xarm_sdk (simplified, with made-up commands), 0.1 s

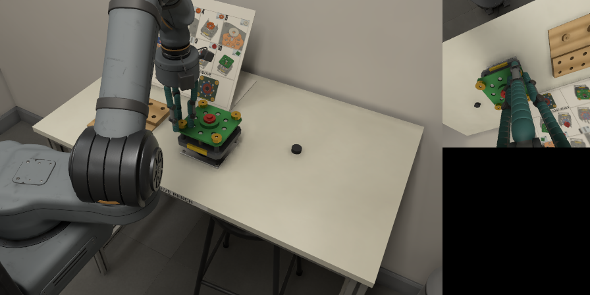R 502 21 111, 0 0 -100, -38 92 0, 31. Base. Camera -147 -461 781, 63 36 -69, 49 -87 0
arm.set_servo_cartesian([501.7, 20.8, 111.0, 180.0, -0.2, -157.5])
arm.set_gripper_position(205)
base.move(0.0, 0.0, 0.0)

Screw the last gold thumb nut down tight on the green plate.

arm.set_servo_cartesian([501.9, 20.9, 110.9, 180.0, -0.2, -130.9])
